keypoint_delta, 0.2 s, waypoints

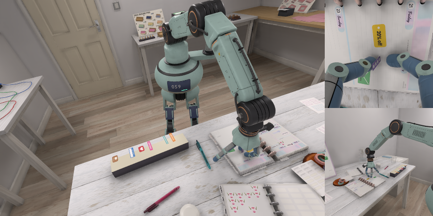R 239 570 390, 7 99 16, -24 17 -95, 81, tips 0 -12 147, 18 11 146, -98 56 127. Base. Camera 1353, -9 62 78, 99 14 0

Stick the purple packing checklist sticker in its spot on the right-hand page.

R499501505504503496500498486t500500500i501501500m501500501 B500500500
